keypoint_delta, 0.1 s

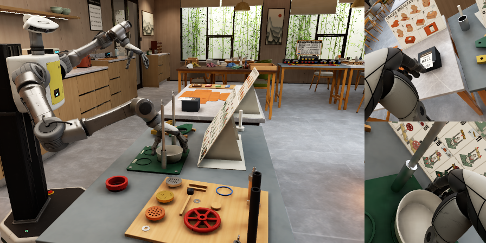R -57 450 1057, 1 100 0, 94 -1 33, 104, tips 8 -21 127, 25 116 133, 7 114 135, -11 110 131. L -285 159 1700, 0 100 0, -99 0 -13, 104, tips 9 10 133, 25 -112 135, 6 -113 135, -11 -113 131. Base. Camera 492, 0 29 96, 100 1 0

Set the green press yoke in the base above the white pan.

R500498500t500500500i500505497m500506496r500508497 L500500500 B500500500
